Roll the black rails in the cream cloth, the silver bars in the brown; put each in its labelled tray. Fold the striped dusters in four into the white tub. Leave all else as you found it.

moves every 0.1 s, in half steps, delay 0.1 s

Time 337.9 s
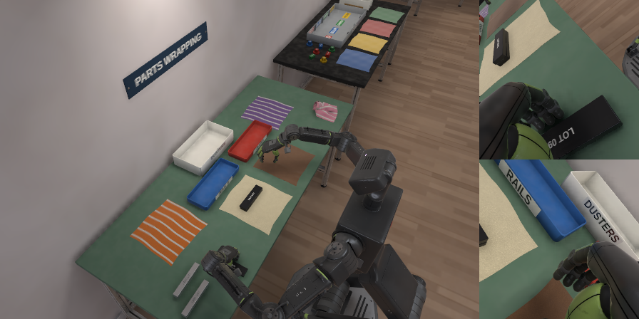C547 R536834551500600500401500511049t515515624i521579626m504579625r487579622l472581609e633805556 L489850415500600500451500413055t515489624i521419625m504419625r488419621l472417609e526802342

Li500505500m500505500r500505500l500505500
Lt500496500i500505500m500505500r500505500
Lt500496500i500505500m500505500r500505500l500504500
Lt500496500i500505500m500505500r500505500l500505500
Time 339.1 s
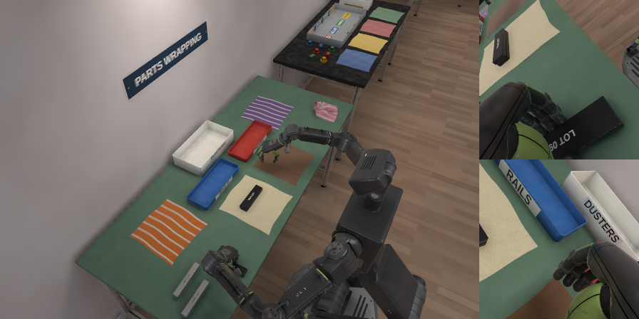C547 R536834551500600500401500511049t515515624i521579626m504579625r487579622l472581609e633805556 L489850415500600500451500413035t515479624i521429625m504429625r487430622l472432609e526802342

Li500515496
hold
Lt501475493m501508498
L502494499
L503488501
L503476501503498501500
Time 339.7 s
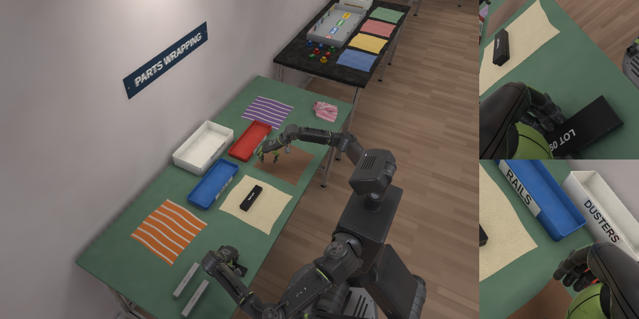C547 R536834551500600500401500511049t515515624i521579626m504579625r487579622l472581609e633805556 L489850415500600500451500413034t516479624i521430625m504430625r487430622l472433609e526802342

L503466501
L504460507500496500500
L508458521500484500500
L512460539500472500500
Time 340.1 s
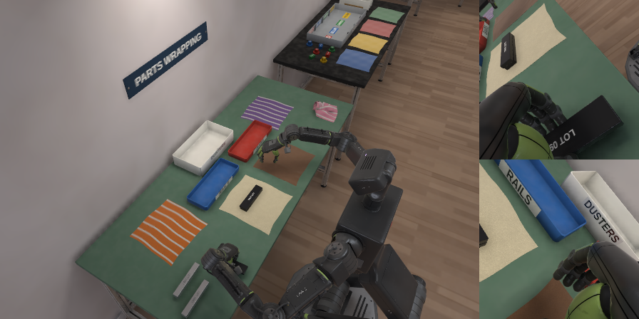C547 R536834551500600500401500511049t515515624i521579626m504579625r487579622l472581609e633805556 L490843416500600500454500411034t516479624i521430625m504430625r487430622l472433609e526800341

L517462555500468500500
L520468567501468502500
L519480570501466502500
L518488568500466500500
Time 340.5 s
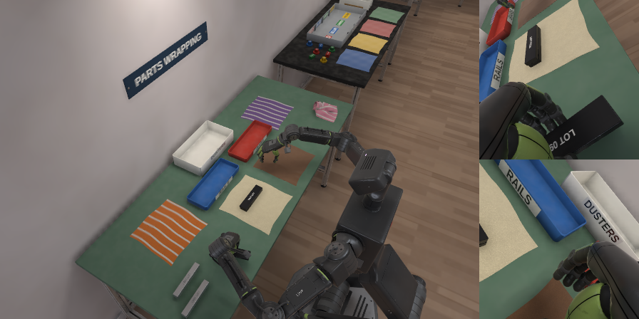C547 R536834551500600500401500511049t515515624i521579626m504579625r487579622l472581609e633805556 L492837426500600500474500403034t516479624i521430625m504430625r487430622l472433609e525800343

L520492567500466500500
L519494570501466502500
L519494570503466501500e481506538
L520494572502466499500e477502547
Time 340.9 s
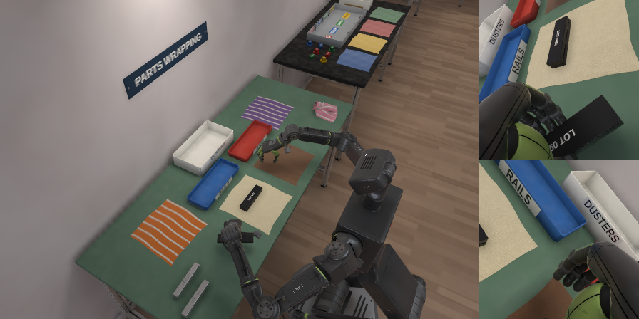C547 R536834551500600500401500511049t515515624i521579626m504579625r487579622l472581609e633805556 L496836442500600500500500400034t516479624i521430625m504430625r487430622l472433609e522801349

L520492575500466500500t500474493r501504499
L520494575500466500500
L520496575501466502500
L520494575501466502500
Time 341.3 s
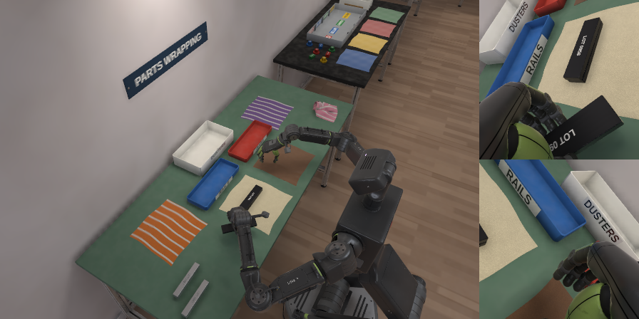C547 R536834552500600500401500511049t515515624i521579626m504579625r487579622l472581609e633805556 L500835458500600500525500403034t515479624i521430625m504430625r488430622l472433609e517803361

L520494572500466500500
L520496572500466500500
L520496572501466502500
L519496570501466502500
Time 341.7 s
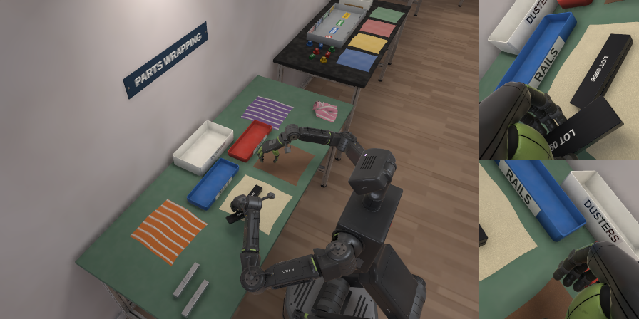C547 R536834552500600500401500511049t515515624i521579626m504579625r487579622l472581609e633805556 L504835475500600500549500413034t515479624i521430625m504430625r488430622l472433609e513805379

L519496566500466500500
L521498565500468500500
L521504562500472500500e511498580
L520510560501476502500e515498575
